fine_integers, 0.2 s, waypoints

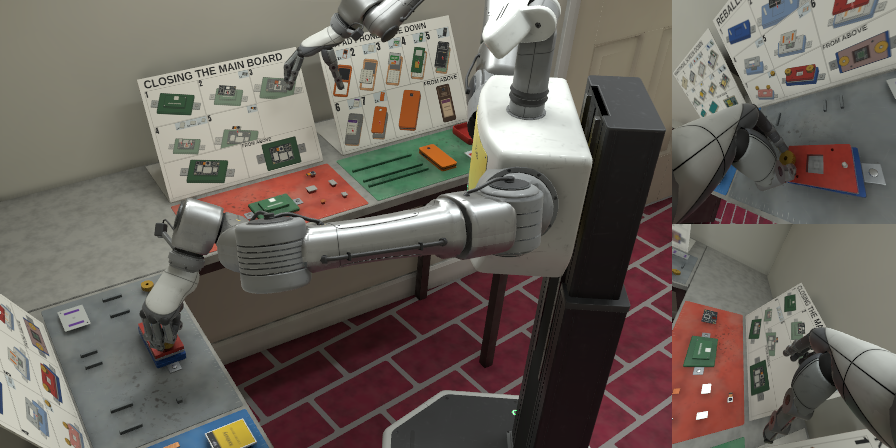R 483 -475 240, 0 0 -100, 100 0 0, 104, tips 9 -10 133, 25 112 135, 7 113 135, -11 113 131. L 682 233 51, 0 0 -100, -38 -92 0, 8, tips 16 -33 133, 16 -68 134, 7 -47 76, -11 -44 67. Base. Camera 278 1295 1096, 7 -81 -58, -100 -9 1
48301,-47546,23958,-22188,-22192,3,10370,876,-999,13307,2489,11226,13491,652,11269,13534,-1138,11309,13134,68165,23271,5117,30797,-6149,-28,834,1570,-3275,13333,1640,-6782,13447,716,-4676,7590,-1074,-4365,6739,0,0,0

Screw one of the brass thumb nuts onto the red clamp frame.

48247,-47464,24082,-22197,-22192,16,10370,877,-993,13308,2491,11222,13493,654,11266,13535,-1140,11305,13136,68106,23335,5206,28242,-13743,-50,0,1768,-5714,12486,2078,-4463,12561,716,-4676,7301,-1077,-4364,6444,0,-4,-4
